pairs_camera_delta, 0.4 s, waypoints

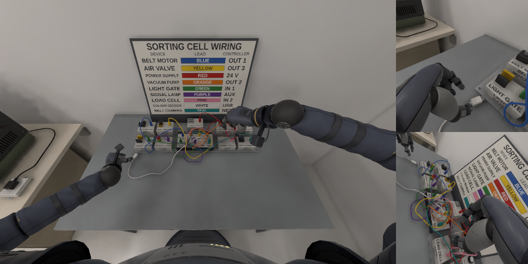R 126 -5 555, -6 47 88, -77 -58 26, 16, tips 15 25 124, 15 68 125, 7 44 74, -10 40 66, -21 39 59. L -361 126 719, 24 7 97, 92 30 -25, 18, tips 15 -23 124, 15 -70 125, 7 -43 74, -10 -40 66, -22 -39 59. Base. Head 0 50. Camera 1496, 0 -64 -77

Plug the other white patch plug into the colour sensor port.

R: position x=+98 y=+18 z=-55 rotation rx=-14.7 ry=-1.8 rz=+12.3 grip=-1 thumb thumb_x=+0 thumb_y=+0 thumb_z=+0 index index_x=+0 index_y=+0 index_z=+0 middle middle_x=+0 middle_y=+0 middle_z=+0 ring ring_x=+0 ring_y=+0 ring_z=+0 little little_x=+0 little_y=+0 little_z=+0 | L: position x=+3 y=+5 z=+16 rotation rx=+0.3 ry=-0.1 rz=+0.1 grip=-1 thumb thumb_x=+0 thumb_y=+0 thumb_z=+0 index index_x=+0 index_y=+0 index_z=+0 middle middle_x=+0 middle_y=+0 middle_z=+0 ring ring_x=+0 ring_y=+0 ring_z=+0 little little_x=+1 little_y=+0 little_z=-1 | base forward=+0 left=+0 turn_left=+0.0
